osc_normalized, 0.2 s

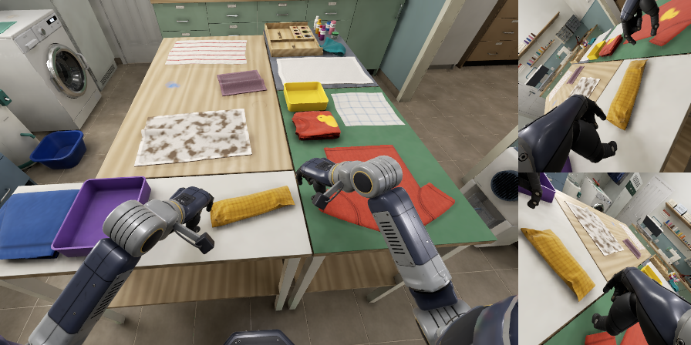R 491 -159 89, 13 3 -99, 84 52 12, 28, tips 15 17 124, 15 76 125, 6 43 74, -10 40 66, -22 39 60. L 414 123 91, 13 3 -99, -90 43 -11, 28, tips 15 -17 124, 15 -76 125, 6 -43 74, -10 -40 66, -21 -39 60. Base. Camera 110 -5 620, 65 -3 -76, -5 -100 0

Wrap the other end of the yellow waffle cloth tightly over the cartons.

[0.008, -0.002, 0.031, -0.010, 0.028, 0.014, 0.42, 0.000, 0.000, 0.000, 0.000, 0.000, 0.000, 0.000, 0.000, 0.000, 0.000, 0.000, 0.000, 0.000, 0.000, 0.000, -0.001, 0.008, 0.027, -0.016, 0.033, 0.017, 0.42, 0.000, 0.000, 0.000, 0.000, 0.000, 0.000, 0.000, 0.000, 0.000, 0.000, 0.000, 0.000, 0.000, 0.000, 0.000, 0.000, 0.000, 0.000]
